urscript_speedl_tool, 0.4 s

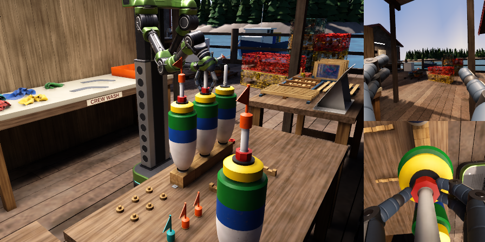R 113 304 1311, 0 100 1, -78 0 63, 32, tips 0 -25 144, 12 25 146, -12 24 146. L 262 255 2339, 22 -38 90, 98 12 -18, 108, tips 0 63 145, 12 -62 147, -12 -62 146. Base. Camera 726, 0 34 94, 100 1 0

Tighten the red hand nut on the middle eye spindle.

speedl(in_tool([0.001, -0.001, -0.001, 0.00, 0.01, 0.05]), a=5) # right
rq_move(220) # right
set_thumb([0.000, 0.001, 0.002]) # right
set_index([0.000, -0.002, -0.001]) # right
set_middle([0.000, 0.000, 0.001]) # right
speedl(in_tool([0.000, 0.000, 0.000, 0.00, 0.00, 0.00]), a=5) # left
rq_move(36) # left
set_thumb([0.000, 0.000, 0.000]) # left
set_index([0.000, 0.000, 0.000]) # left
set_middle([0.000, 0.000, 0.000]) # left
set_base([0.000, 0.000, 0.000])
